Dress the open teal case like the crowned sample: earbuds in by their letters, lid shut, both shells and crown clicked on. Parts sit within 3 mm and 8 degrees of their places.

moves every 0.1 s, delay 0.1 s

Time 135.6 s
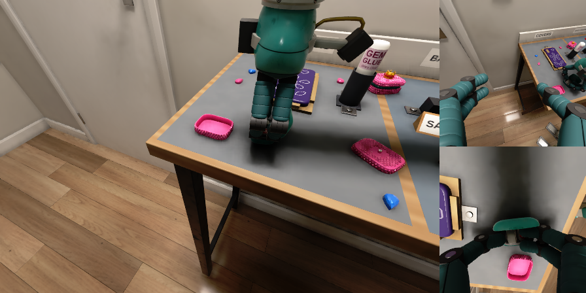C545 R518545303500600500480500402018t500481630i512517630m488517630e590489285 L441486326550564558576500435075t500546646i512455647m488455647e370471234 E494545

hold
Rt500501500i500501502m500501502
R501501500t500505500i500496501m500495501
Rt500505500i500495500m500495500
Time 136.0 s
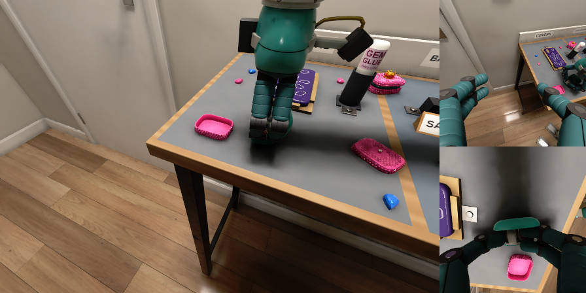C545 R518545303500600500480500402018t500482630i512517631m488517631e590489285 L441486326550564558576500435075t500546646i512455647m488455647e370471234 E494545

Rt500505500i500495500m500495500
Rt500504500i500495500m500495500
Rt500498500i500495500m500495500
Ri500495500m500498500
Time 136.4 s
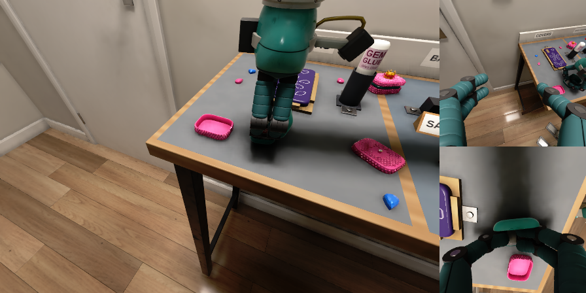C545 R518545303500600500480500402007t500487630i512511631m488511631e590489285 L441486326550564558576500435075t500546646i512455647m488455647e370471234 E494545

Rt500498499i500495500m500501500
Rt500502499i500501500m500499500
Rt500504498i500500499m500498499
Rt500505498i500499498m500497499
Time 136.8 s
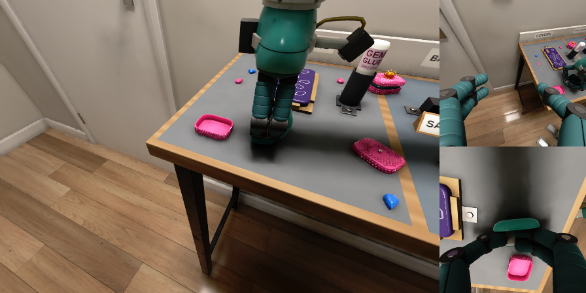C545 R518545303500600500480500402007t500485630i512507631m488510630e590489285 L441486326550564558576500435075t500546646i512455647m488455647e370471234 E494545

R500500500t500503499
hold
Rt500504499m500496499
Ri500499500m500496498
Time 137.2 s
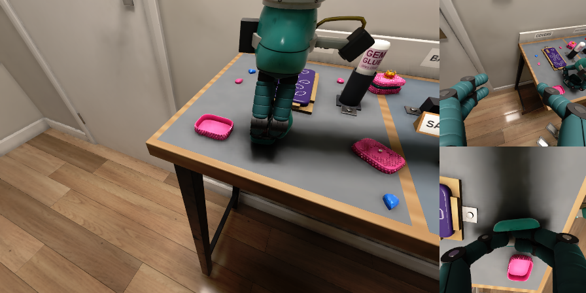C545 R519545303500600500480500402005t500486629i512507629m488510631e590489285 L441486326550564558576500435075t500546646i512455647m488455647e370471234 E494545

R500500500
Rt500503498m500495498
hold
hold
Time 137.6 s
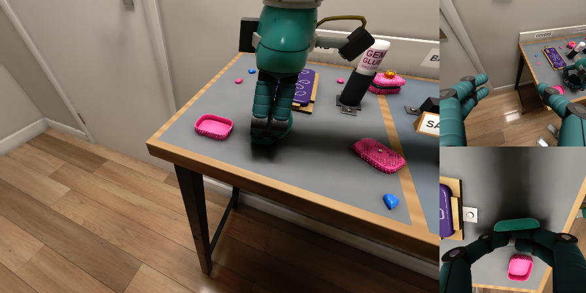C545 R519545303500600500480500402004t500487630i512506629m488510631e590489285 L441486326550564558576500435075t500546646i512455647m488455647e370471234 E494545

R500499500
R500498500
R500497500
R500497500
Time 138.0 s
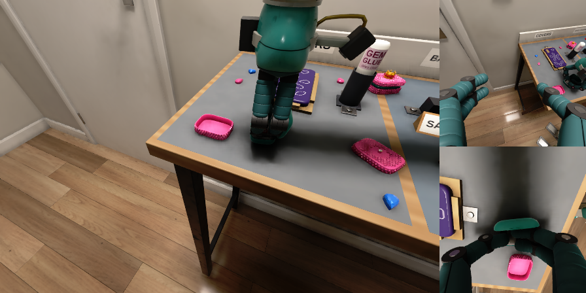C545 R519545303500600500480500402004t500487630i512506629m488510631e590489285 L441486326550564558576500435075t500546646i512455647m488455647e370471234 E494545

R500497500
R500498500
hold
R500499500
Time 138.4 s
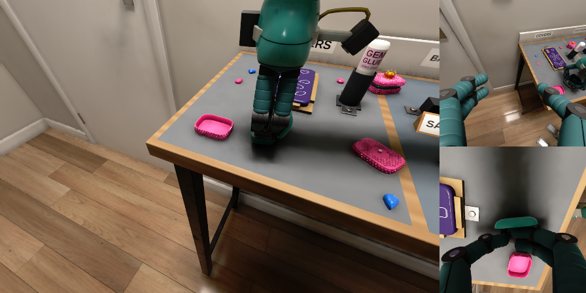C545 R519543303500600500480500402004t500487630i512506629m488510631e590488285 L441486326550564558576500435075t500546646i512455647m488455647e370471234 E494545

hold
Rt500504498i500499500m500494497
hold
R499497501
R498493502
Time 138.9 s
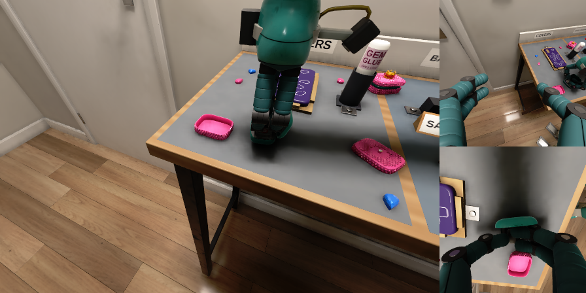C545 R519543303500600500480500402004t500487630i512505629m488510631e590488285 L441486326550564558576500435075t500546646i512455647m488455647e370471234 E494545

R496492506
R494494511
R491497516
R489499518
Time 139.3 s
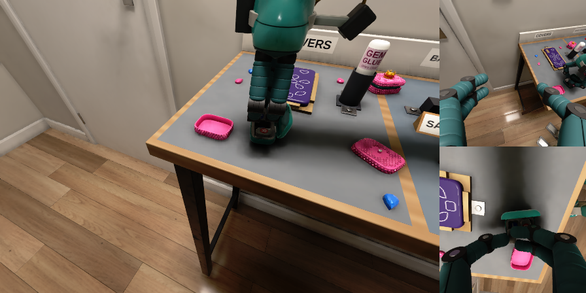C545 R517540306500600500480500402004t500487630i512505629m488510631e588486287 L441486326550564558576500435075t500546646i512455647m488455647e370471234 E494545

R488500519
R488500520
R488501520
R489502519
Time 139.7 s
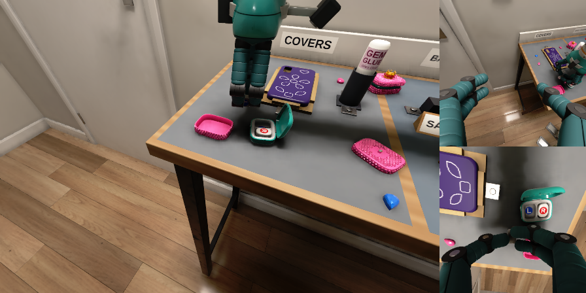C545 R512540314500600499480499402004t500487630i512505629m488510631e581485289 L441486326550564558576500435075t500546646i512455647m488455647e370471234 E494545

R491505516
R493508512
R496508507
R499507503
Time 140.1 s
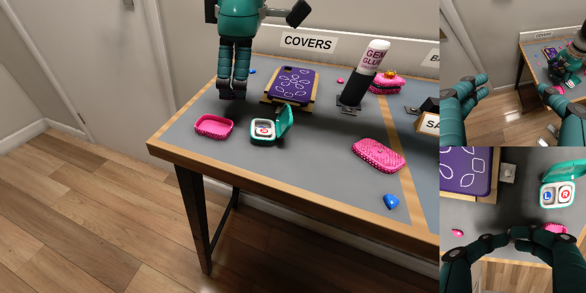C545 R508542321500600499480499402004t500487630i512505629m488510631e575485290 L441486326550564558576500435075t500546646i512455647m488455647e370471234 E494545

R500506501501500500500
R500505500
R499503500
R500503500t500503499m500493496
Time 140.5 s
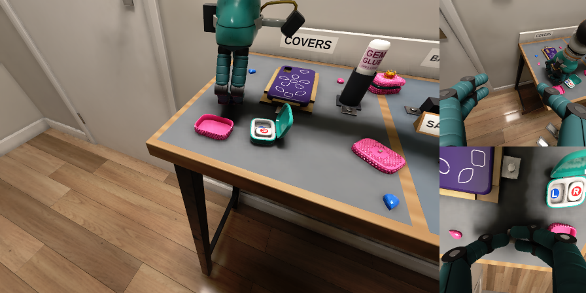C545 R508545322500600500480500402004t500487630i512505629m488510631e574486290 L441486326550564558576500435075t500546646i512455647m488455647e370471234 E494545

R500502500
R500502500
hold
R500501499
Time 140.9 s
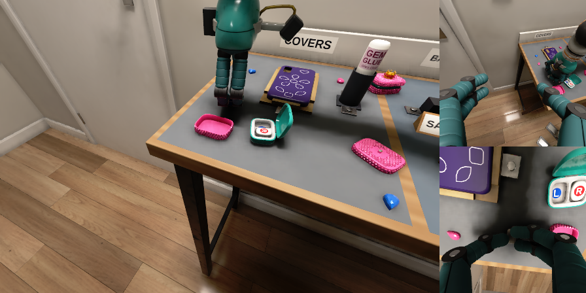C545 R508546322500600500480500402004t500486631i512505629m488509631e574487290 L441486326550564558576500435075t500546646i512455647m488455647e370471234 E494545

hold
hold
Rm500495497
Rt500501499m500498499
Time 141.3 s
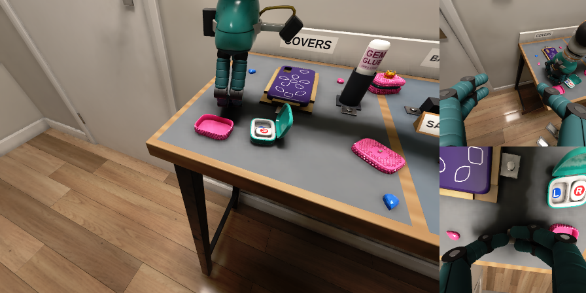C545 R507546322500600500480500402004t500486631i512505629m488509631e574487290 L441486326550564558576500435075t500546646i512455647m488455647e370471234 E494545

Rt500499500i500501500m500501500
Rt500497500i500502500m500502500
Rt500496500i500504500m500504500
Rt500494500i500509501m500507500
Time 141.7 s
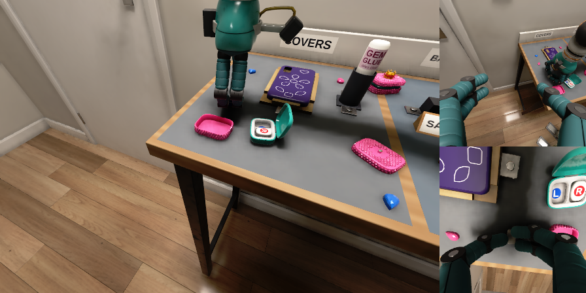C545 R508546322500600500480500402007t500484631i512506629m488510631e574487290 L441486326550564558576500435075t500546646i512455647m488455647e370471234 E494545

Rt500493500i500513501m500510500
Rt500496499i500511501
Ri500507501
hold
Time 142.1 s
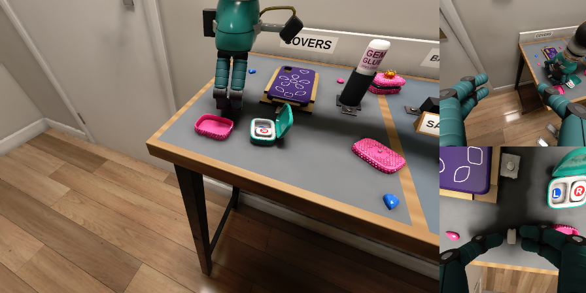C545 R508546322500600500480500402024t500478630i512518630m488520631e574487290 L441486326550564558576500435075t500546646i512455647m488455647e370471234 E494545

hold
Ri500501500
hold
Rm500500499
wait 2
R500500503
R499499505
R499499506
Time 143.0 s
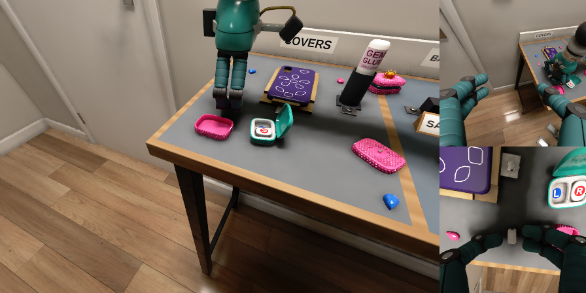C545 R508546322500600500480500402026t500478629i512520631m488521630e574487290 L441486326550564558576500435075t500546646i512455647m488455647e370471234 E494545

R500499506
R501499506
R501499505
R501500505
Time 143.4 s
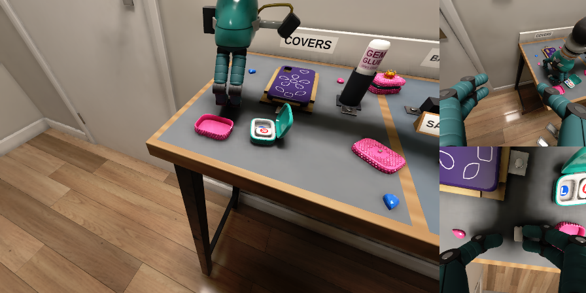C545 R508546325500600500480500402026t500478629i512520631m488521630e573486290 L441486326550564558576500435075t500546646i512455647m488455647e370471234 E494545

R501499505
R501499504
R501498503
R500495502
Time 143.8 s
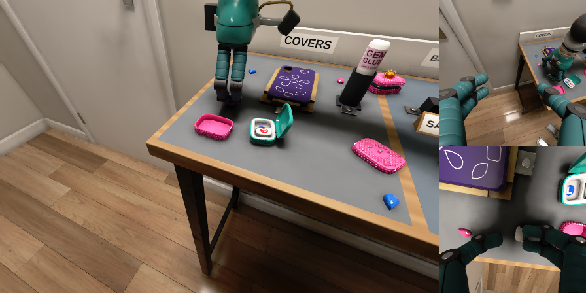C545 R508545327500600500480500402026t500478629i512520631m488521630e572485291 L441486326550564558576500435075t500546646i512455647m488455647e370471234 E494545

R500492500
R500491498
R500491496
R499492497
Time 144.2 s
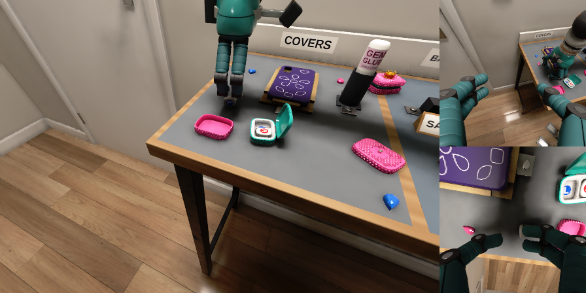C545 R508543327500600500480500402026t500478629i512520631m488521630e573484291 L441486326550564558576500435075t500546646i512455647m488455647e370471234 E494545

R499494497
R499496498
hold
hold
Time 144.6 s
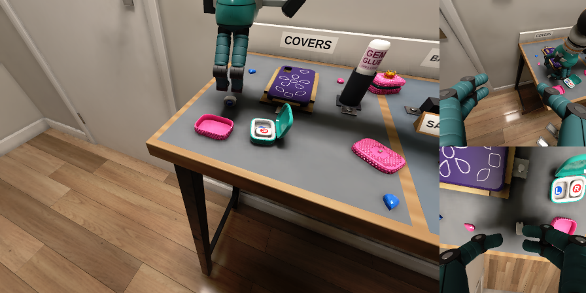C545 R508540326500600500480500402026t500478629i512520631m488521630e573483291 L441486326550564558576500435075t500546646i512455647m488455647e370471234 E494545

hold
R500501500500486500500t500498500i500502500m500502500
R500501500500472500500
R500500500500463500500i500502500
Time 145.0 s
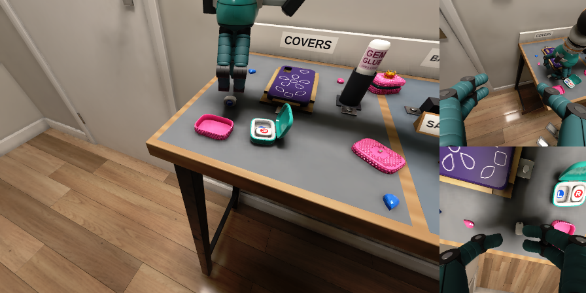C545 R508540326500600500494500400027t500477629i512521631m488521630e573483291 L441486326550564558576500435075t500546646i512455647m488455647e370471234 E494545

R500500499500458500500
R500501499500454500500
R500501499500450500500
R499500500501448500500
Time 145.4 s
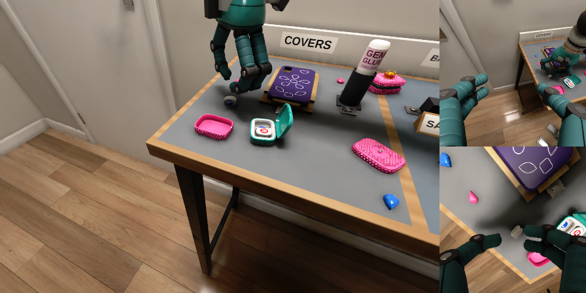C545 R508540325500600500555500416029t500476629i512523631m488523630e573481292 L441486326550564558576500435075t500546646i512455647m488455647e370471234 E494545

R499500499501446500500
R499501499500445500500
R500501499500444500500
R499501499500444500500
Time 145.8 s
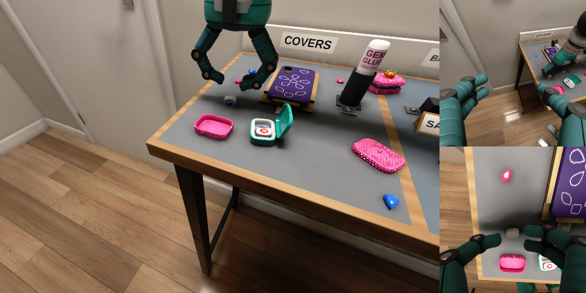C545 R507541325500600500598500481029t500476629i512523631m488523630e574478292 L441486326550564558576500435075t500546646i512455647m488455647e370471234 E494545

R499501498501444499500
R499501499501446500500
R500500499500449500500
R500500499500452500500
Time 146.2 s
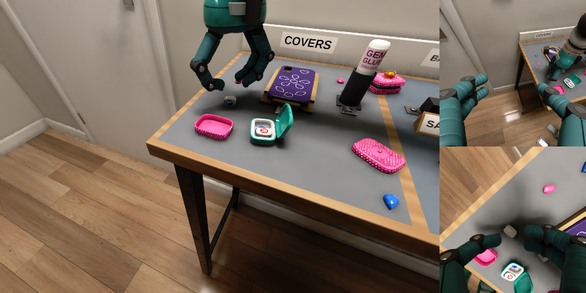C545 R507541324500600500582500558029t500476629i512523631m488523630e574476293 L441486326550564558576500435075t500546646i512455647m488455647e370471234 E494545

R500500499500455500500
R500501499500460499500
R500501500500466499500
R499500500500480500500
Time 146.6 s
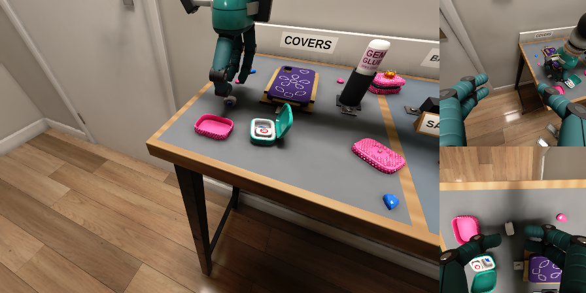C545 R507541324501600500532500595029t500476629i512523631m488523630e574475293 L441486326550564558576500435075t500546646i512455647m488455647e370471234 E494545

hold
R500500500500499500500
hold
hold
R500503499
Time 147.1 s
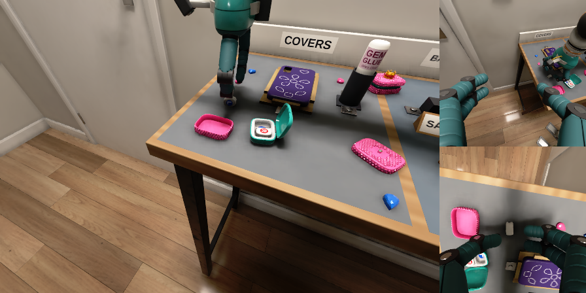C545 R507541324501600500520500598029t500476629i512523631m488523630e573474293 L441486326550564558576500435075t500546646i512455647m488455647e370471234 E494545

R500506499
R500509499
R500509500
R501508500
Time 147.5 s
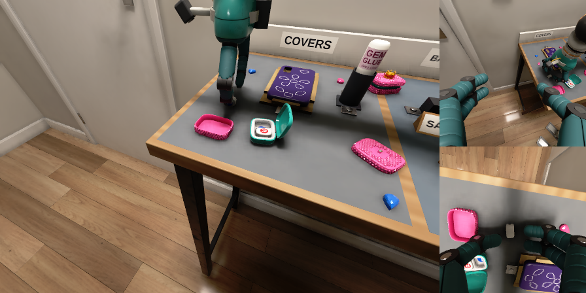C545 R507544324501600500520500598029t500476629i512523631m488523630e573475293 L441486326550564558576500435075t500546646i512455647m488455647e370471234 E494545

R500506500
R500504501
R500502502
R501501503
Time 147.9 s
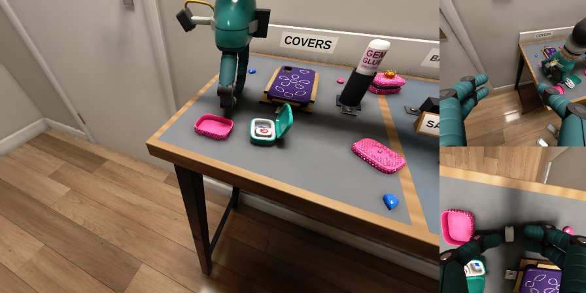C545 R507546324501600500520500598029t500476629i512523631m488523630e573477293 L441486326550564558576500435075t500546646i512455647m488455647e370471234 E494545

R501500504
R501499504
R500498505
R501498505
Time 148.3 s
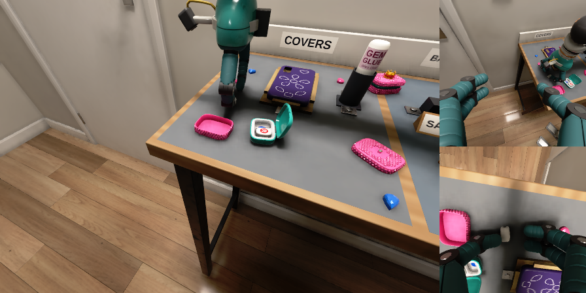C545 R507546325501600500520500598029t500476629i512523631m488523630e573477293 L441486326550564558576500435075t500546646i512455647m488455647e370471234 E494545

R501498505
R501498505
R501498505
R501498505
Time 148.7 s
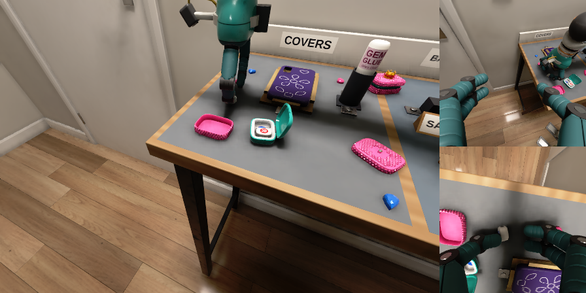C545 R508545328501600500520500598029t500476629i512523631m488523630e572476293 L441486326550564558576500435075t500546646i512455647m488455647e370471234 E494545

R501498505
R501499505
R501498504
R500496502
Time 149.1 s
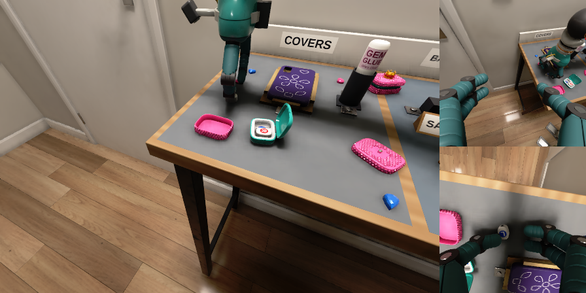C545 R508545330501600500520500598029t500476629i512523631m488523630e571476293 L441486326550564558576500435075t500546646i512455647m488455647e370471234 E494545

R500495500
R500495498
R500494497
hold
